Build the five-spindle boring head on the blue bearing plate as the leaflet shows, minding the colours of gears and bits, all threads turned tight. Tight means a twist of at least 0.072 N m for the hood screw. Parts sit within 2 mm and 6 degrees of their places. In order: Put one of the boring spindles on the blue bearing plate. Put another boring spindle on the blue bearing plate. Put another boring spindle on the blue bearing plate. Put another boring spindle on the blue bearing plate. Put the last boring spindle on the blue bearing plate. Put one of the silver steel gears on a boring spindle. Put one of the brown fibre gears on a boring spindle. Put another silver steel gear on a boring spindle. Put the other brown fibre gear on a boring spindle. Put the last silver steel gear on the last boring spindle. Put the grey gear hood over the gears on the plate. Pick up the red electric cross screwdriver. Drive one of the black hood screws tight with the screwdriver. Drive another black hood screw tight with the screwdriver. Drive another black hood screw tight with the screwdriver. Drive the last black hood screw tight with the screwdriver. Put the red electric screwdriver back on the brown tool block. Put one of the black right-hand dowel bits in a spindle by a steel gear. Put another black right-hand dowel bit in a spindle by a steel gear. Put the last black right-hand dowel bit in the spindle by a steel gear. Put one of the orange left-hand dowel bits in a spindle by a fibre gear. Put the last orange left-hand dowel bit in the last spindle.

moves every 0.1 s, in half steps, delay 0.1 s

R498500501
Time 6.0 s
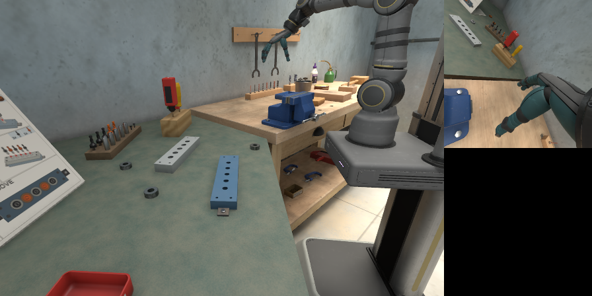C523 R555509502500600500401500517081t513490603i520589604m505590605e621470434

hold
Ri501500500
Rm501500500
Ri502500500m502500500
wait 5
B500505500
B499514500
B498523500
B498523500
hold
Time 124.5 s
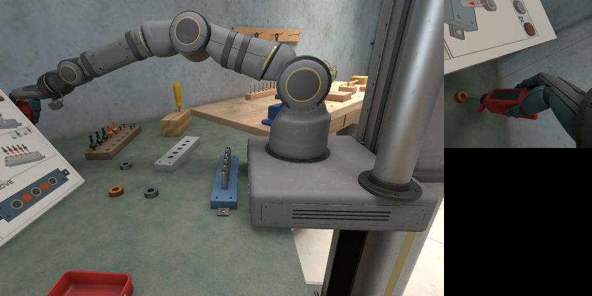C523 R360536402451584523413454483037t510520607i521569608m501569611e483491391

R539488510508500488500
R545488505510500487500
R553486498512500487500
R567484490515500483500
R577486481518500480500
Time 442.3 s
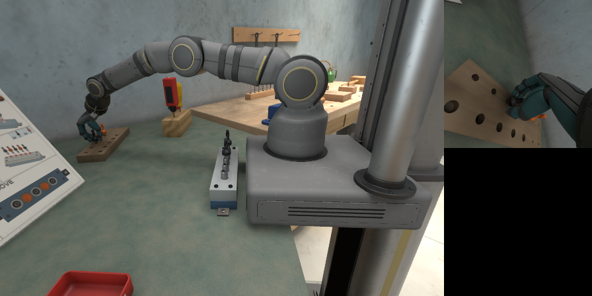C523 R383565436504597526402500518021t513522604i520556605m506555605e479502397

Rt500504500i500495500m500494500
R502500499t500501499i499499499m500498499
Rt500506498i499497499m500497498
Rt501508498
Ri499496499m499496498
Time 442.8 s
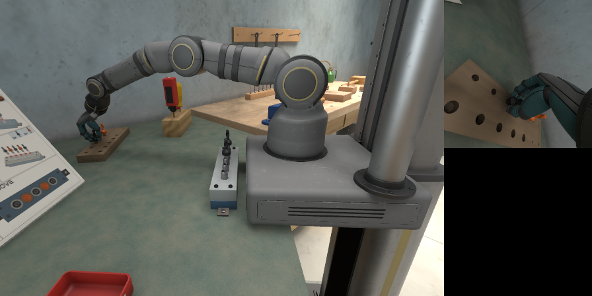C523 R383565436504597526402499518016t513524604i520553605m506552606e479501397

hold
Rt500506498
hold
hold
R500496500
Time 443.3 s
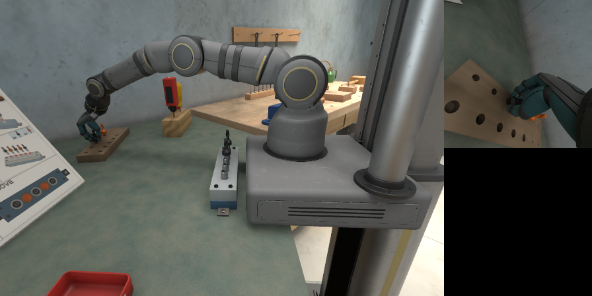C523 R383565436504597526402500518015t513525604i520553605m505552605e479501397

R500492500
R500486500
R501480502
R501474502
R501472502
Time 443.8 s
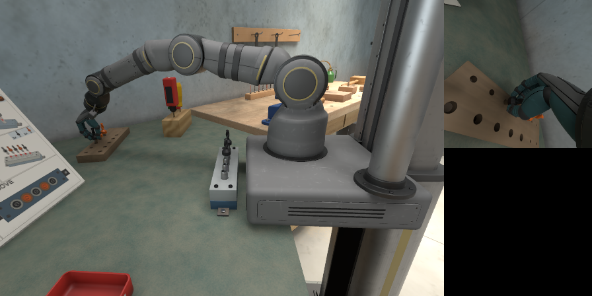C523 R383563436504597526402500518015t513525604i520553605m505552605e480501397

R500466500
R504466498
R515462489500502500500
R532462478500506500500
R560466456500516500500
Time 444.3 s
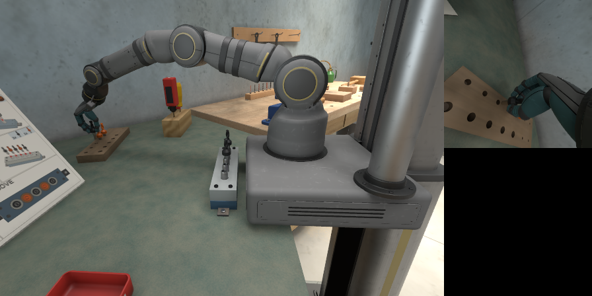C523 R384556435504597526402499518015t513525604i520553605m505552605e481496396

R587476438499528498500
R610482425499538498500t499506499i500496499
R624484417499542498500
R628484413500542500500
R630486412500542500500
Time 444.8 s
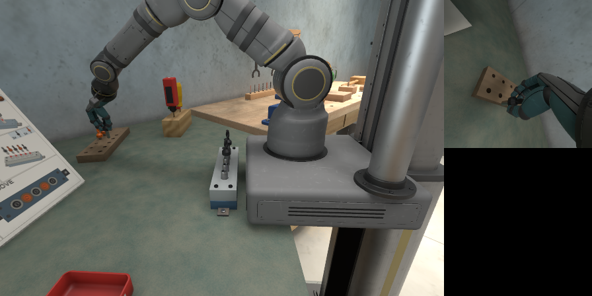C523 R402552422509597524407499537015t512525604i520552605m505552605e490473379

R628486413499542498500
R628488413499542498500
R628488413501542497500
R628488413501542497500
R628486413501542497500e594462498
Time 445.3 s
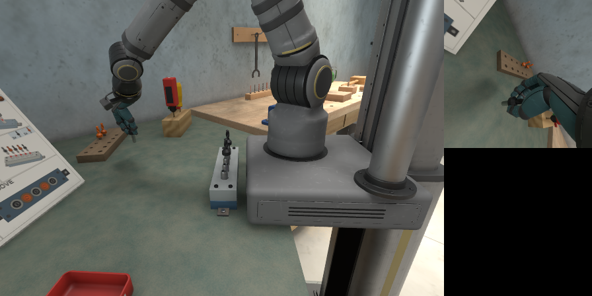C523 R434548400516597519425499566015t512525604i520552605m505552605e509460359

R629486415501542497500
R629486415501542497500
R627486415501542497500
R627486413499542498500
R627486413499542498500
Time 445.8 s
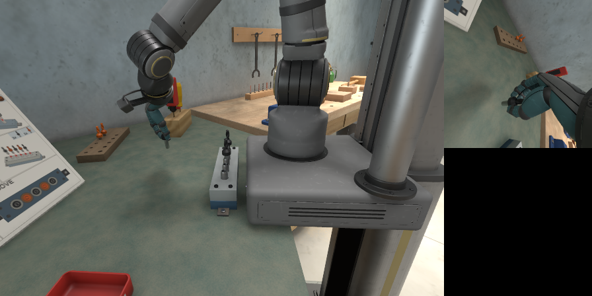C523 R463546381521597513449499586015t512525604i520552605m505552605e528453365

R627486413500540496500t501507498m500497499
R624486417500540496500
R610492427501538497500
R592500439499534498500
R562510457501522497500
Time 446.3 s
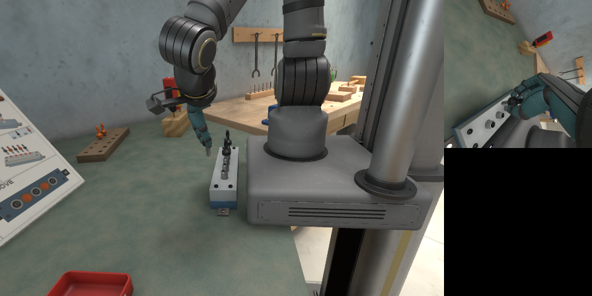C523 R490544362524597506477499597014t512525604i520552605m505552605e534451376

R535514475
R515512489
hold
hold
hold
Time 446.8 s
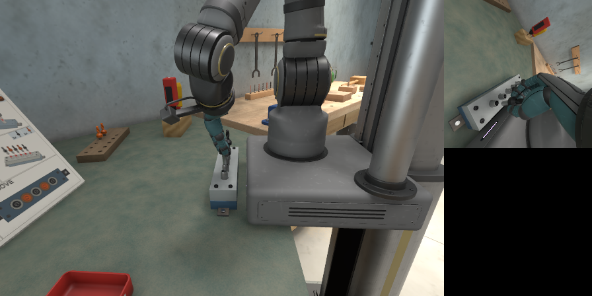C523 R496546358525597505484499599014t512525604i520552605m505552605e534451373

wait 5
R496500502
hold
hold
hold
R493504499497500503500
R490508496496500506500
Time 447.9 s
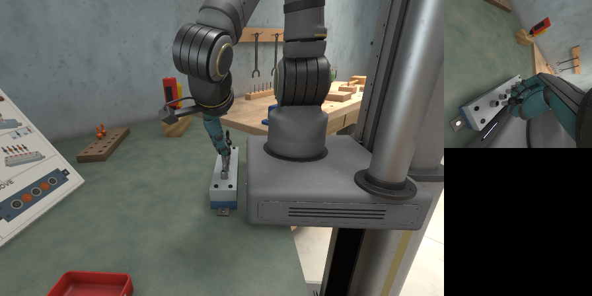C523 R496546358525597505484499599014t512525604i520552605m505552605e534451373

R492512497494500507500
R498512501494500507500
R502512506
R503510507
R503510507
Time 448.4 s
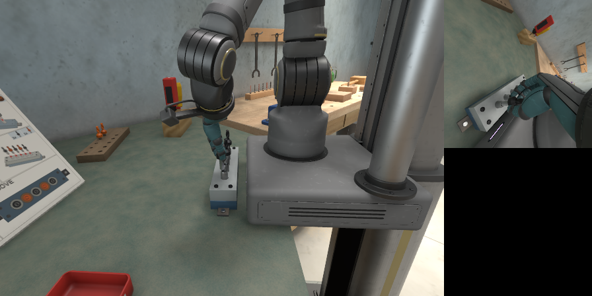C523 R495549357521598501483502599014t512525604i520552605m505552605e534451373

R503508507
R502508506t502507499i499496499
R500508504
R499508503
R498508501
